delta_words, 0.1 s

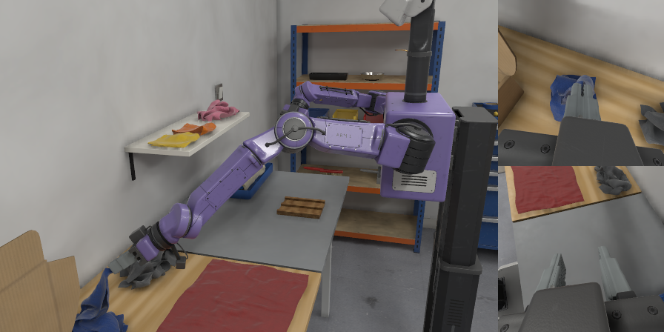R 119 404 1530, -46 64 -61, -87 -17 47, 45. L -340 557 913, -84 54 -4, 3 11 99, 2. Base. Camera 732, -1 32 95, 100 3 0

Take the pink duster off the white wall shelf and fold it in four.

R right 0 L right 18 down 26 away 14 tipaway 2 cw 1 tipright 2 close 1 B500500500
